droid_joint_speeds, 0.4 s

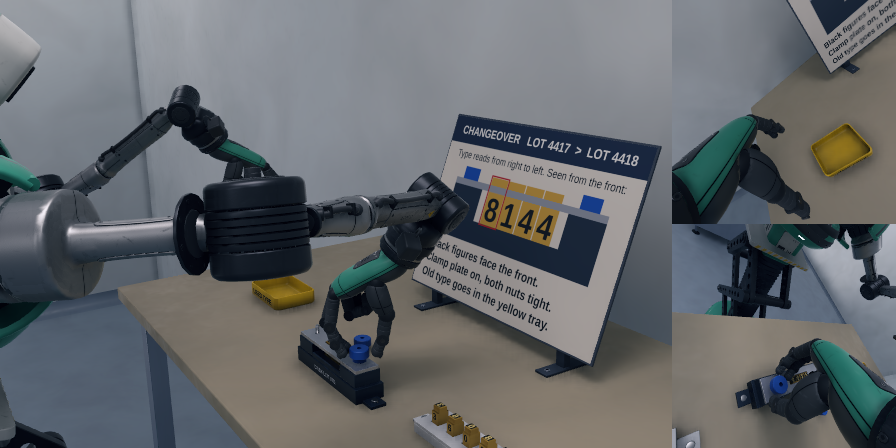R joints 107 42 -108 73 134 -92 -109, 499 -205 70, 1 -1 -100, -72 69 -2, 30, tips 15 24 124, 24 69 126, 6 68 125, -10 42 58, -22 41 52. L joints 56 50 -27 113 49 -95 35, 541 251 157, 0 0 -100, -100 0 0, 96, tips 15 12 123, 23 -106 124, 6 -106 125, -10 -40 66, -21 -39 60. Torso joints 231. Base. Camera 11 -1054 511, 46 85 -27, 87 -48 -4

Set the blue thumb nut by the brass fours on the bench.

[0.23, 0.73, -0.20, 0.95, -0.35, 1.38, 1.98, 0.68, 0.000, 0.000, 0.000, -0.002, -0.002, 0.000, 0.000, 0.000, 0.000, 0.000, 0.000, 0.008, 0.002, -0.003, 0.009, -0.02, 0.00, -0.01, -0.01, -0.01, 0.02, 0.00, 0.00, 0.000, 0.000, 0.000, 0.000, 0.000, 0.000, 0.000, 0.000, 0.000, 0.000, 0.000, 0.000, 0.000, 0.000, 0.000, 0.006, 0.000, 0.000, 0.000]
